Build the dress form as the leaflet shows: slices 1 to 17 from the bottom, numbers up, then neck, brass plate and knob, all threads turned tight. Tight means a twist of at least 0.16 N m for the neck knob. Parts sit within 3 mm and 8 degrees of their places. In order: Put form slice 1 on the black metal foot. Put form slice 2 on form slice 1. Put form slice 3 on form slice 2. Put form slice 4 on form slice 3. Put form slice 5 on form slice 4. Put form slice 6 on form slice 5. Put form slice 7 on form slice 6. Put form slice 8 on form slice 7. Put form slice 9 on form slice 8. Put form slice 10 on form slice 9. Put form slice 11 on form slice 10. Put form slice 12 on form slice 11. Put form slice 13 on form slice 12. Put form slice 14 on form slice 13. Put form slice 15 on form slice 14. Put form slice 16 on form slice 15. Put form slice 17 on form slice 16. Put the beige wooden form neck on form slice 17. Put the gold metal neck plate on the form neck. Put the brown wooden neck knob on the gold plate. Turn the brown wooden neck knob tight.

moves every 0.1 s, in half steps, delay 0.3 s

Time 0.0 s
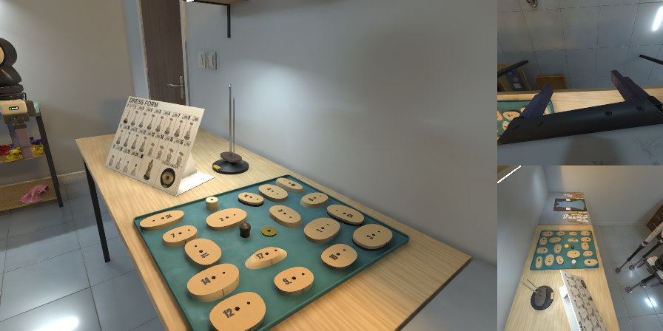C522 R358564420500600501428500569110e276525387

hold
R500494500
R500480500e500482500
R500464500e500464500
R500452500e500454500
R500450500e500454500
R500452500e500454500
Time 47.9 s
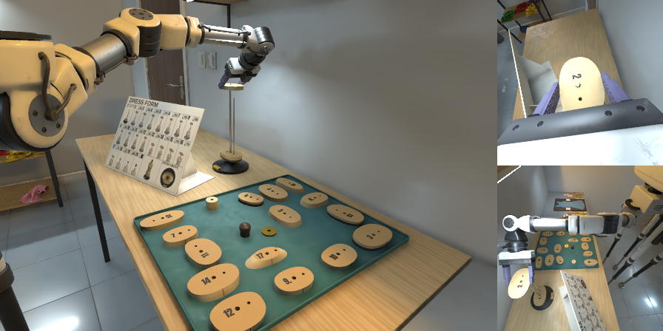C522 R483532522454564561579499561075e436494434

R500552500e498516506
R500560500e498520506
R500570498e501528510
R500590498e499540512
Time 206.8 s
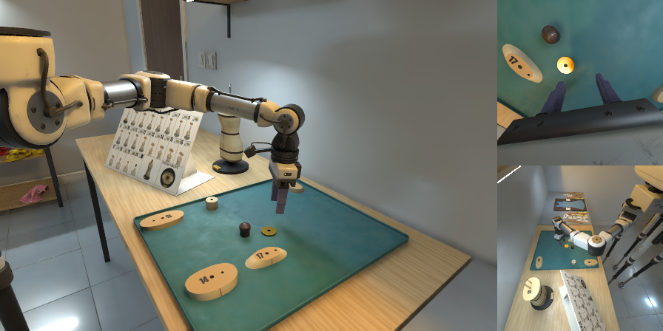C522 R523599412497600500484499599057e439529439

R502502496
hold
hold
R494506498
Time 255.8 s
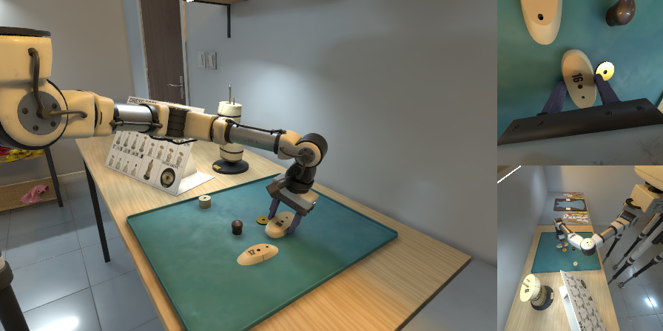C522 R523610413478596517423472557055e449544433

hold
hold
hold
R502504500498500500500
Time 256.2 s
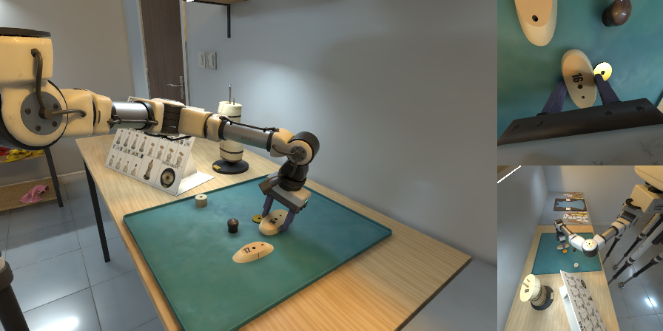C522 R520610415478596517423472557066e447544434

R500502502488498501500
R496502504474494502500
R490502503452492507500
R486502501437490516500e492528495
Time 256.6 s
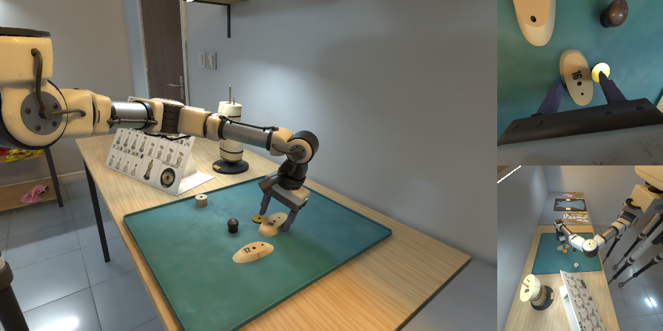C522 R520610415478597513422474558068e447544434

R488504499429492523500e519508491
R492504499428494527500e545492485
R498502500441496524500e555486480
R502500502461498519500
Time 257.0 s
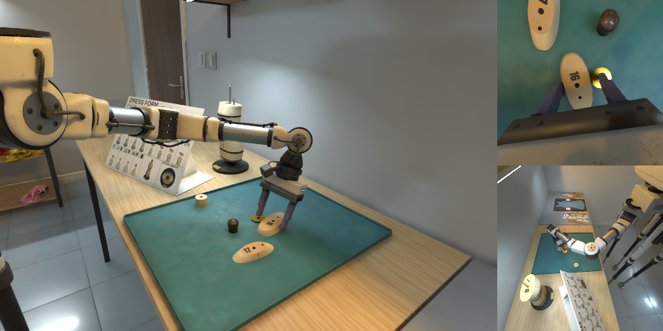C522 R517611415468590471420491560068e446549433

R500504502481500509500e529502486
R500506500
hold
hold
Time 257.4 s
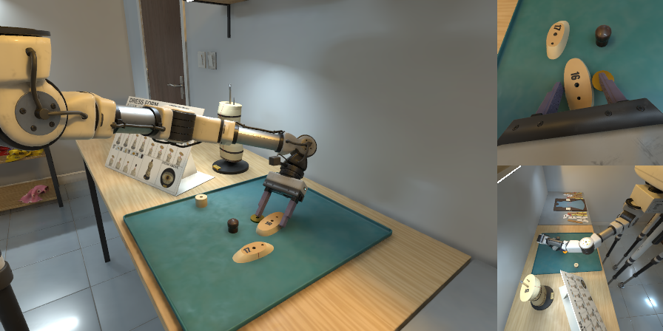C522 R517610416458571443419500559068e456547429

R500502498
R500498498504500498500e494484506
R502498494515500489500e477464520
R503500492529502478500
R504504494544502467500
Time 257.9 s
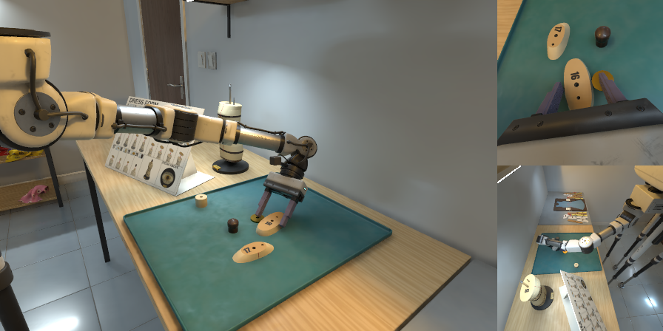C522 R517610416458571443420500559068e456546430

R508506497553500458500
R508504503557500456500
R506504506554500460500
R504502504540500469500
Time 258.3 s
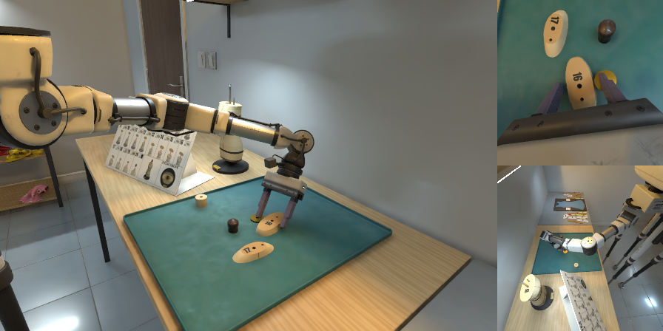C522 R518610415472589464420499560068e444537436

R504502500525500478497
R512502493
R517502489504500498500
R519502485
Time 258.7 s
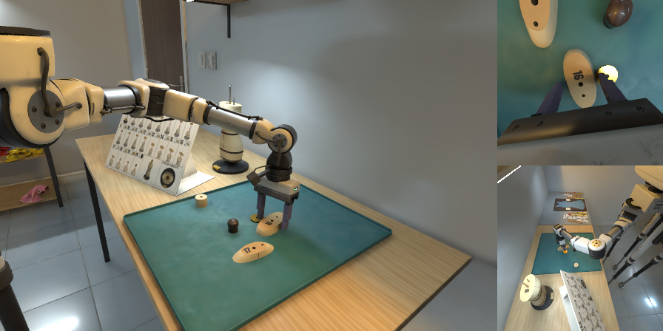C522 R519611416498600498420500560068e435532439

R519500485500500500497
R519500487
R515500489500500500506
R508506493
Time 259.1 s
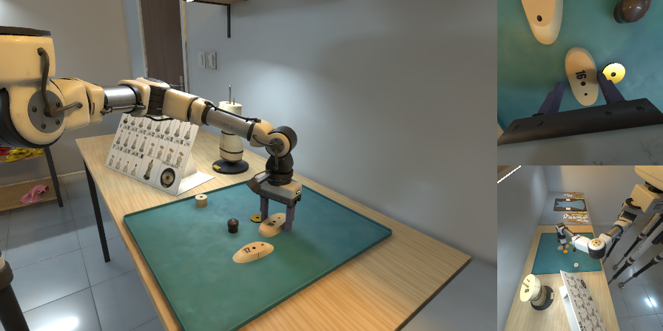C522 R523611413500600501420500560062e439532438

R500508500
R498506502
hold
hold
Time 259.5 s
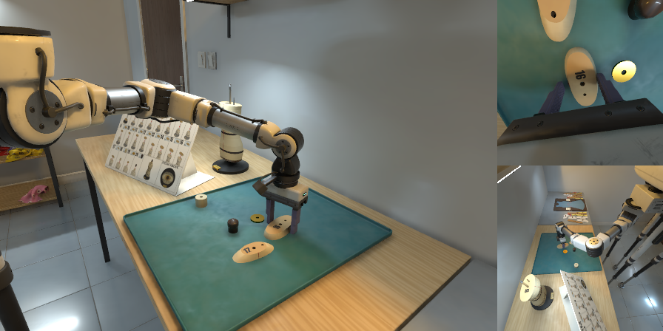C522 R525612411500600501420500560062e441533438

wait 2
R498504502500504500500
R498506502498506500483
R498504502
hold
